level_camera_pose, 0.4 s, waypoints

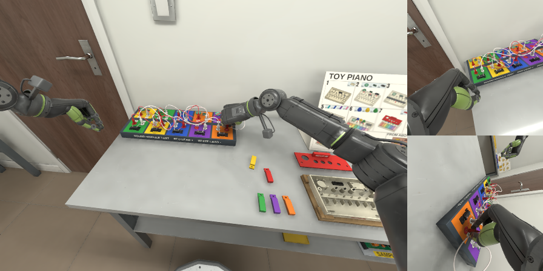R 102 405 512, -4 84 54, -100 -1 -6, 0, tips 13 36 124, 16 55 126, 6 45 63, -10 43 56, -22 42 51. L -351 323 399, 39 92 0, -3 1 -100, 0, tips 14 -42 123, 17 -53 126, 7 -44 68, -10 -41 60, -22 -40 55. Base. Head 6 42. Camera 466, 0 67 74, 100 0 0
R525601378496584554400499494000t500500500i500500500m500500500r500500500l500500500 L412581350539592500497501400000t500500500i500500500m500500500r500500500l500500500 B500500500 E500500

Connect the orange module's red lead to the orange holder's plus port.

R526603378504584554400499508000t505528488i506470485r500499500 Lt500497499i500503499m500500499
